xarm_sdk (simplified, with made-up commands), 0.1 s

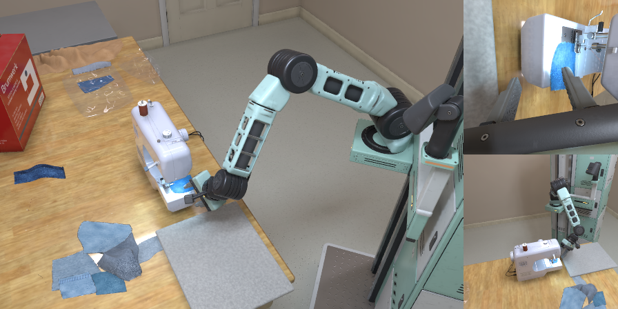R 745 195 81, 63 -29 -72, 65 -30 70, 56. Camera 344 1032 1105, 23 -70 -68, -95 -32 1
arm.set_servo_cartesian([744.6, 194.7, 80.6, 135.9, 0.2, 65.3])
arm.set_gripper_position(432)

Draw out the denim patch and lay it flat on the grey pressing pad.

arm.set_servo_cartesian([757.6, 189.0, 67.2, 135.8, 0.2, 65.4])
